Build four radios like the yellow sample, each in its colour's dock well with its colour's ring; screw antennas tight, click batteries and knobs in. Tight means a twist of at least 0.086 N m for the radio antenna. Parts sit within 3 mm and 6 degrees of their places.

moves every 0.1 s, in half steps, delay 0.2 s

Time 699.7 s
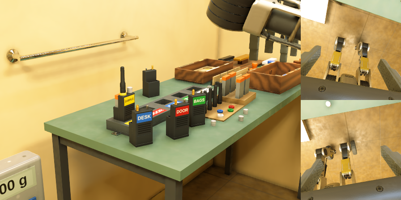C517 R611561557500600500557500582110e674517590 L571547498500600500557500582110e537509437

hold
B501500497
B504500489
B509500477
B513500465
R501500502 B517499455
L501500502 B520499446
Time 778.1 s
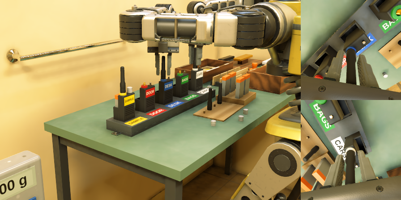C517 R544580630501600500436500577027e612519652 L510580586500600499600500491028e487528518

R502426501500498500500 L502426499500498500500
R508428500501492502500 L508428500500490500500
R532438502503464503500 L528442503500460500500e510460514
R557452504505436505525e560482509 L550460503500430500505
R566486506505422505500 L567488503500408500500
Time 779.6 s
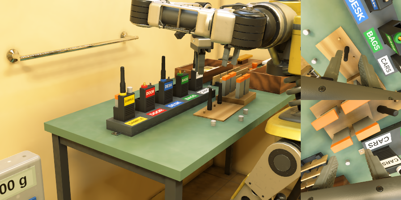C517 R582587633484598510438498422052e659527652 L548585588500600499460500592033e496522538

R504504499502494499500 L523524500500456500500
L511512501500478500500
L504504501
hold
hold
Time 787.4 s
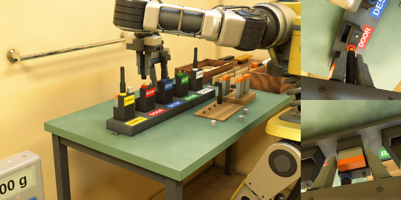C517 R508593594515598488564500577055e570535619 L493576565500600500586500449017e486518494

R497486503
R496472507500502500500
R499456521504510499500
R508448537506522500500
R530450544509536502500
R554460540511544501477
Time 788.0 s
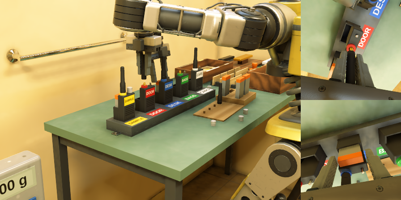C517 R507586597514598489568499573055e571530621 L493576565500600500586500449017e486518494

R577474519508546500500
R597484498508548500500
R611498492509552502500
R619512498511560501500
R621530506511566501500
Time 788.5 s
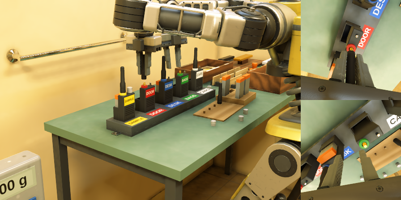C517 R530578602507599493594495534032e589526641 L493576565500600500586500449017e486518493

R619542512509570504500
R611546514507566504500
R597546516505560505500e587510531
R573538512505546503500
R548524508502530501500
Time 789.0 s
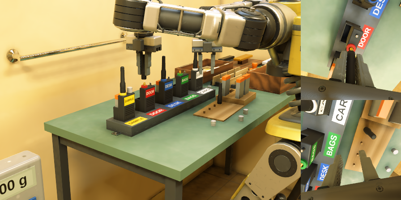C517 R560588606501600499597499474032e614528654 L493576565500600500586500449017e486518494

R524512504502516499500
hold
hold
R500510500
R502522499498498501500
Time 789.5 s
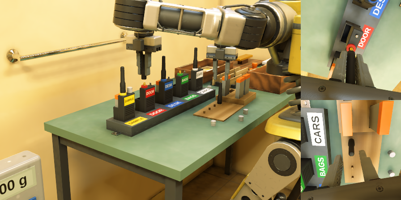C517 R566591607500600501592500460032e619529655 L493576565500600500586500449017e486518494

R502542499
R500558500
R499566498
R500562500
R500546500
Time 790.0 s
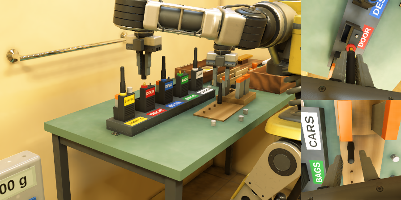C517 R567601607500600500592500461032e619536655 L493576565500600500586500449017e486518494

R500528500500500500500
R500514500
R500506500500500500468
hold
hold
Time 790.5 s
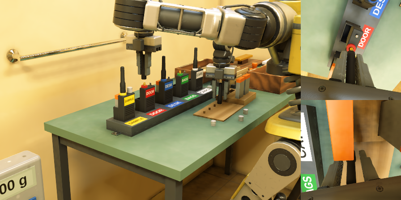C517 R567611607500600500592500461017e619540654 L493576565500600500586500449017e486518494

hold
R500498500
R500486500
R498470501500498500500
R494448500500490500500
R485432500500476500500
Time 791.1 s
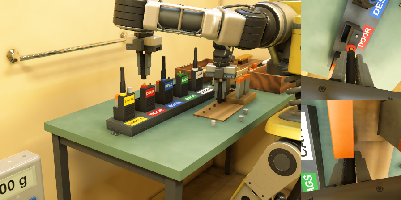C517 R566608607500600500592500462016e619538654 L493576565500600500586500449017e486518494

R465430501500442500500
R447438501500410500500
R437444504500394500500e453462487 Le501500502
R435446503500390500500
R435446503500390500500
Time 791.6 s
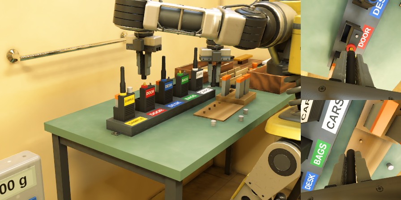C517 R554589607500600500595500531016e611528653 L493576565500600500586500449017e486518494

R436446502500390500500
R435448505500390500500
R435456503500390500500
R433470503501396502500
R436484502501408502500
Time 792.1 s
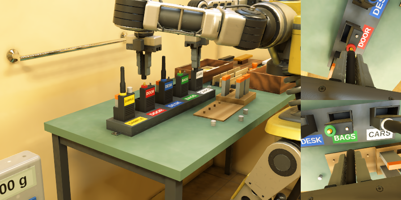C517 R538577608501600500533500594016e599523647 L493576565500600500586500449017e486518494

R451496502500432500500
R469500500500456500500
R485500500501480502500
R496500501501494502500
hold
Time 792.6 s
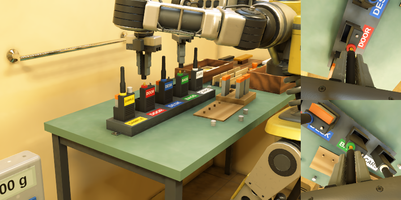C517 R527574608500600500479500598016e591523642 L493576565500600500586500449017e486518494

hold
R500506500 L500508500
R498514501499500498500 L502514501
R498518501 L502518501
R500518500 L502520499
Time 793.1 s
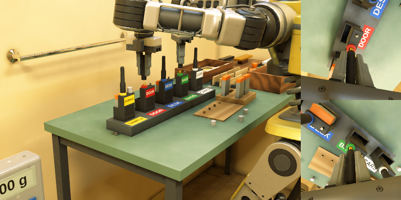C517 R527576608501600500479501598016e590524642 L493578566500600500586500449017e486518494

R500516500 L502518499
R500514500500504500500 L500512500500504500500
R500508500500524500500 L500506500500524500500
R500504500500550500500 L500506500500550500500
R500504500500580500500e500494500 L500506500499580498500
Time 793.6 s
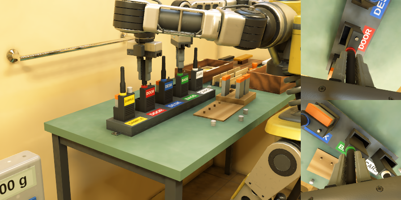C517 R527579608500600500486500599016e590525642 L494580565500600500582500443017e486520494

R500504500499604498500 L500506500499604498500
R499504502499616498500 L500506500500616500500
R500504500500618500500 L499506498500618500500
R500504500500618500500 L499506498500618500500e501500496
R500504500500618500500e502490499 L499506498500618500500
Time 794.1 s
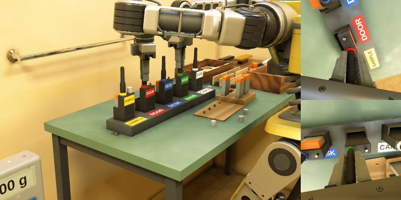C517 R527579608500600500570500571016e590524642 L494580565500600500505500400017e486521493

R499504502500620500500 L500506500500618500500
R499504502500620500500 L498506501500618500500
R498504501500618500500 L498506501500618500500
R500504500500618500500 L498506501500618500500
R500504500500618500500 L498506501500618500500e499500498
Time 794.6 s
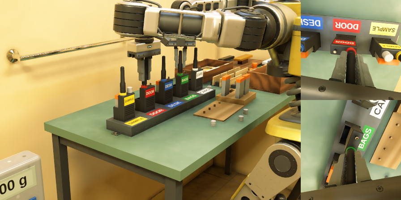C517 R527579608500600499596500471016e591522642 L493580565500600500414500448017e486522493

R498504501500618500500 L498506501500618500500
R498504501500618500500 L498506501500618500500
R498504501500618500500 L498506501500618500500
R500504500500620500500 L499506502500618500500
R500504500500620500500 L499506502502618499500e500502500
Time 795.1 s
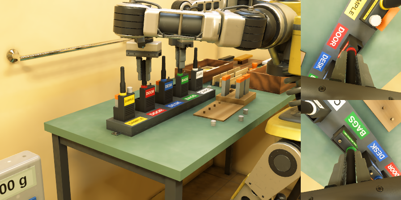C517 R527579608500600499509499400016e591521642 L493581565501600500420500560017e486523493

R498504501500618500500 L501506502502618499500
R498504501500618500500 L501506502500618500500
R498504501500618500500e497488497 L501506502500618500500
R498504501502618499500 L501506502502618499500
R500504500500618500500 L501506502502618499500
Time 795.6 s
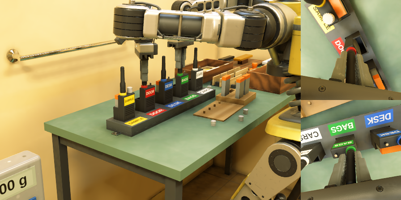C517 R527579608500600500422500437016e591518642 L493581565500600500504500600017e486524494

R501504502500618500500 L501506502500618500500
R501504502499618498500 L501506502500618500500e500500500
R500504500499614498500e497488495 L502506499499614498500
R500504500499594498500 L502506499500594500500
R500504500499568498500 L500506500500570500500
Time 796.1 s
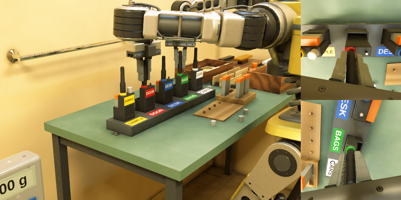C517 R527579608500600500408500538016e591516641 L493581566500600500590500544017e485524494

R500504500499538498500 L500506500499538498500
L500506500499514498500
hold
hold
R500504500499500498510 L500506500500500500510
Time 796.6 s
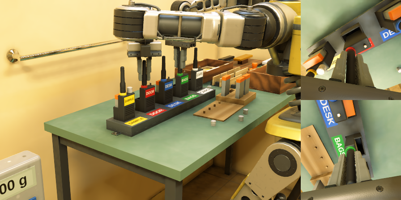C517 R527579608500600500424500565016e590514640 L493581566500600500599500513017e485524494

hold
hold
R502500499500500500500
R500500500500496500500 L502498499500496500500
R500500500500476500500 L500500500500476500500
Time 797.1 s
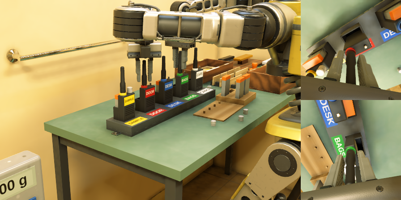C517 R527580608501600500424501566026e590515640 L493581566500600500599500513027e485525494

R500498500500450500500 L500500500500450500500
R500498500500420500500 L499498498500420500500
R500498500498396501500 L499498498500396500500
R501500502498384501500 L500498500500384500500e501490496
R501500502500382500500e501508502 L500500500500382500500
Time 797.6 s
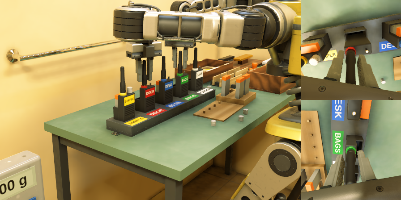C517 R527580608501600500400501504026e590516641 L493581565500600500570500572027e485525494

R500498500500382500500 L500498500500382500500
R499498498500382500500 L500500500500382500500
R500502500500382500500 L500502500500382500500
R500502500498382501500 L500500500500382500500
R500500500498382499500 L500500500500382500500
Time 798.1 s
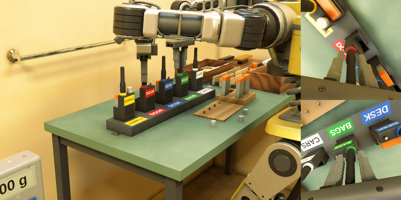C517 R527580608500600500450501413026e590519641 L493581565500600500468500595027e486523494

R500500500500382500500 L500500500500382500500
R500500500500382500500 L500500500500382500500e501492504
R500500500500382500500 L500500500498382501500
R500500500498382501500 L500500500500384500500
R500500500498382499500 L500500500500384500500
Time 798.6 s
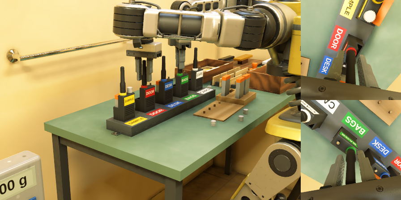C517 R527579608500600500554500416026e590521642 L493581565500600499401500515027e486522494

R500500500499382498500e500502500 L500500500500382500500e501496502
R500500500500382500500 L500500500500382500500
R500500500498382501500 L500500500500382500500
R500502500498382501500 L500500500498382501500e501492502
R500500500500382500500 L500500500498382501500
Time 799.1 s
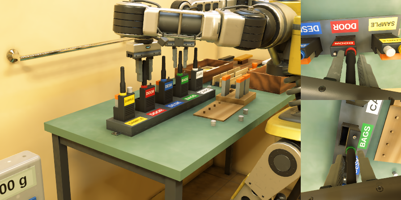C517 R527579608501600500600499499026e590523642 L493581565501600500432500426027e486522493

R500500500500382500500 L500500500500382500500
R500500500500382500500 L500500500500382500500
R500500500499382498500 L500500500500382500500e501492498
R500500500499382498500e500502500 L502500499500382500500
R500500500498386501500 L500500500498386501500
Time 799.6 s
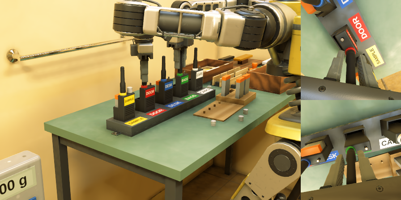C517 R527580608501600500537499593026e590525642 L493581565500600500544500410027e486521494

R500500500498406501500 L500500500498406501500
R500502500500432500473 L500502500500432500473
R500500500500464500500 L500500500500464500500
R500500500500488500500
L500500500
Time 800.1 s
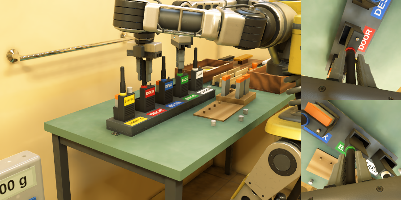C517 R527580608501600500474500597016e590525642 L493581565500600500589499454017e486519494

R500500500500504500500 L500500500500504500500
R500500500500526500500 L500500500500524500500
R500500500500552500500 L500500500500550500500
R500500500500580500500 L500500500500582500500
R500500500500604500500 L500500500502604499500
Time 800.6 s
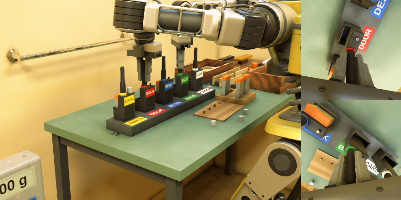C517 R527580608500600500493500600016e590525642 L493581565500600499579499439017e486520494

R500500500502616499500e499488498 L500500500502614499500
R500500500502618499500 L500500500500618500500e501500502
R500500500500618500500 L500500500500618500500
R500500500500618500500 L500500500500618500500
R500500500502618499500 L500500500502618499500
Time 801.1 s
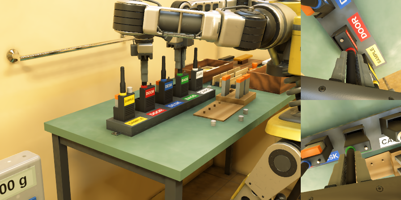C517 R527580608501600500588499548016e590523642 L493581565500600499477499403017e486521494

R500500500502618499500 L500500500501618498500
R500500500502618501500 L500500500499618498500e500500500
R501500502502618501500 L500500500500618500500
R501500502500618500500 L500500500502618499500
R501500502502618499500 L500500500501618498500
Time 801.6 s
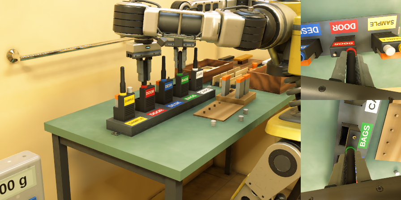C517 R527580608501600500583499444016e590522642 L493581565500600500403500476017e486522494

R500500500502618499500 L502500499500618500500e500500500
R500500500502618499500 L502500501500618500500
R500500500502618499500e499488498 L500500500500618500500
R500500500502618499500 L500500500499618498500
R500500500502618499500 L500500500499618498500
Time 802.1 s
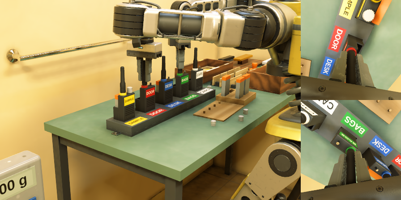C517 R527580608500600500499500400016e590521642 L493581565500600500426500567017e486523494

R500500500502618499500 L500500500500618500500
R500500500502618499500 L500500500500618500500e500500500
R500500500500618500500e499484496 L500500500500618500500
R500500500500618500500 L500500500499618498500
R500500500502618499500 L500500500499618498500
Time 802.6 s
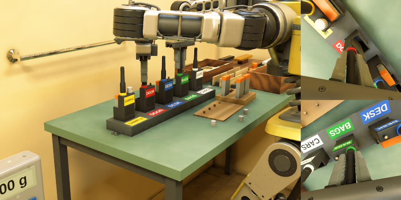C517 R527580608500600500411500455016e590518641 L493581565500600500526500597017e486524493

R500500500502618499500 L502500499500618500500e500500500
R500500500500614500500 L502500499500614500500
R500500500500594500500 L500500500500594500500
R500500500500568500500 L500500500500568500500
R500500500500538500500 L500500500500536500500
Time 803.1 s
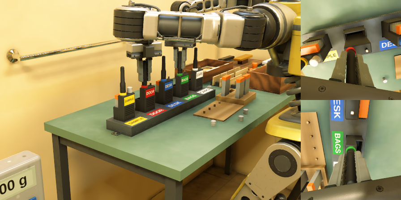C517 R527580608501600500418500557016e590515641 L493581565500600500597500523017e485525494

hold
L500500500
L500500500500500500500
R500500500500500500510 L500500500500500500510
hold
hold
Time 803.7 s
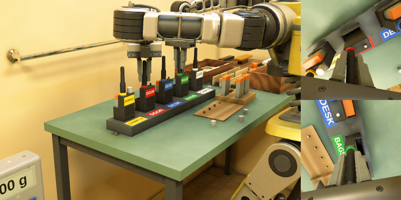C517 R527580608501600500425500566016e590515640 L493581565500600500599500513017e485525494

hold
R500500500500496500500 L500500500500496500500
R500500500500474500500 L500500500500476500500
R500500500500450500500 L500500500500450500500
R500500500500420500500 L500500500500420500500e501494502
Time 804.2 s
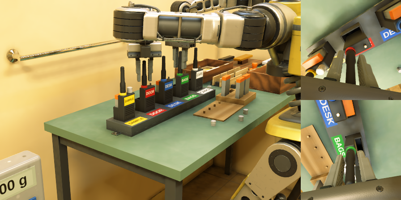C517 R527580608501600500423500563026e590515640 L493581565500600500599500516027e485525494

R500500500500396500500 L500500500500396500500
R500500500500384500500 L500500500500384500500
R502500499498382499500 L499500498500382500500e501496502
R500500500498382499500 L500500500500382500500
R500500500500382500500 L500500500500382500500
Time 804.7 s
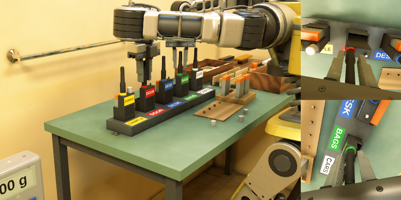C517 R527580608501600500404501472026e590518641 L493581565500600500543500590027e485524494

R500500500500382500500 L500500500500382500500e501496502
R500498500498382501500 L500500500500382500500
R500500500498382501500 L500500500500382500500
R500500500500382500500 L500500500500382500500e501496502
R500500500500382500500 L500498500500382500500
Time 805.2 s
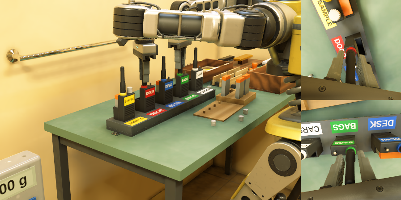C517 R527580608501600500481500402026e590520642 L493581565500600500439500579027e486524494

R500500500498382501500 L500498500500382500500
R500500500498382501500 L500500500500382500500e501496502
R500500500500382500500 L500502500500382500500
R500500500500382500500 L500500500500384500500
R500502500499382498500 L500500500500384500500e501494504
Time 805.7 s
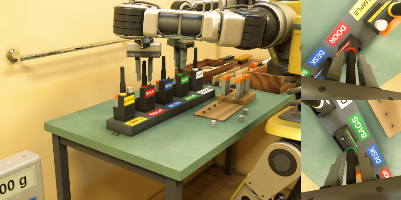C517 R527580608500600500578500438026e590522642 L493581565500600500402500482027e486522494

R500500500499382498500 L500500500498382501500
R500500500498382501500 L500500500498382501500
R500500500498382501500 L500500500500382500500
R500500500500382500500 L500500500500382500500e501490498
R500500500500382500500e498500499 L500500500500382500500
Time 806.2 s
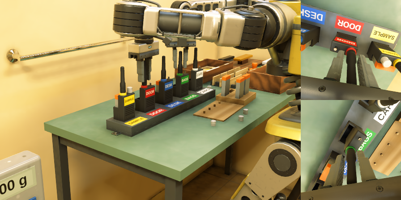C517 R527580608500600500591500541026e590524642 L493581565500600500470500405027e486522494

R500500500499382498500 L500500500500382500500
R500500500498382499500 L500500500500382500500
R499500498498386501500 L500500500498386501500
R500500500500406500500 L500500500498406501500
R500500500500432500473 L500500500500432500473
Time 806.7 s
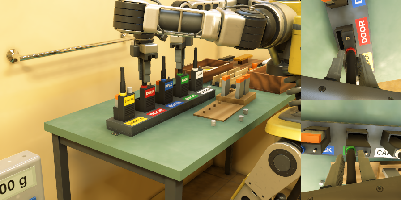C517 R527580608500600500506500600026e590525642 L493581565500600500570500429027e486520494

R500500500500464500500 L500500500500464500500
R500500500500488500500 L500500500500488500500
hold
R500500500500504500500 L500500500500504500500
R500500500500524500500 L500500500500524500500
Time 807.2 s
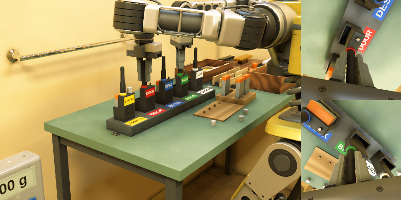C517 R527580608501600500474500597016e590525642 L493581565500600500589500455017e486520494

R500500500500550500500 L500500500500552500500
R500500500502582499500 L500500500499582498500
R500500500502606499500 L500500500499604498500e500498500
R501500502502616499500e502488499 L500500500502614499500
R501500502500618500500 L502500499502618499500
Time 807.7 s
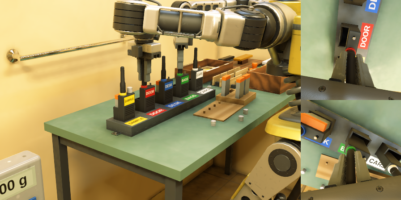C517 R527580608501600500520500598016e590525642 L493581565501600499560499420017e486521494

R500500500502618499500 L500500500500618500500e499500498
R500500500502618499500 L500500500500618500500
R500500500502618499500 L500500500500618500500
R501500502502618499500 L500500500500618500500
R500500500502618499500 L500500500499618498500
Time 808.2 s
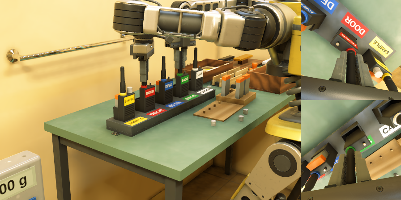C517 R527580608501600500599499517016e590523642 L493581565500600500447500415017e486521494

R500500500502618499500 L500500500499618498500
R500500500502618499500 L500500500502618499500e500500500
R500500500502618499500 L500500500502618499500
R502502499500618500500 L500500500500618500500
R502502499500618500500 L500500500500618500500
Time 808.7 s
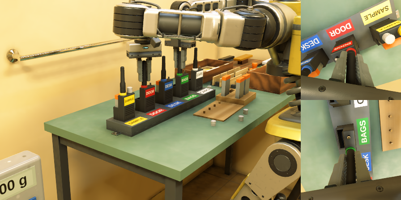C517 R527580608501600500560500420016e590521642 L493581565500600500400500508017e486523494

R500500500500618500500 L500500500499618498500e501498502
R500500500502618499500 L500500500499618498500
R500500500502618499500 L502500499500618500500
R500500500500618500500 L502500499502618499500
R500500500500618500500e499488498 L500500500499618498500
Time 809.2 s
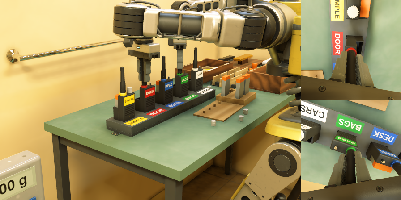C517 R527580608500600500467500406016e590520642 L493581565500600500452501587017e486523494

R500500500500618500500 L500500500500618500500
R500500500500618500500 L500500500500618500500
R500500500502618499500 L500500500500618500500e501496502
R500502500502618499500 L500500500500618500500
R500500500500614500500 L500500500499614498500
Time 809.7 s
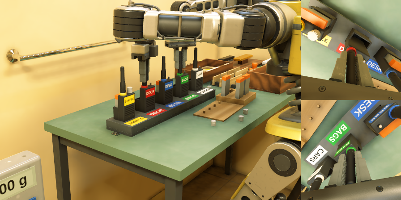C517 R527580608501600500400501497016e590517641 L493581565500600500564500577017e485524494

R500500500500594500500e501486498 L500500500499594498500
R500500500500568500500 L500500500500568500500
R500500500500538500500 L502500499500536500500
L500500500500512500500
hold
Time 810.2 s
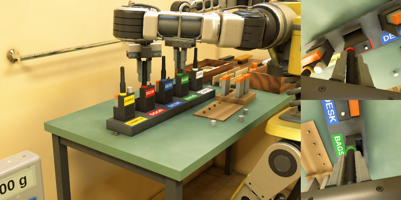C517 R527580608501600500424501565016e590515641 L493581565500600500599500514017e485525494

hold
R500500500500500500510 L500500500500500500510
hold
hold
hold
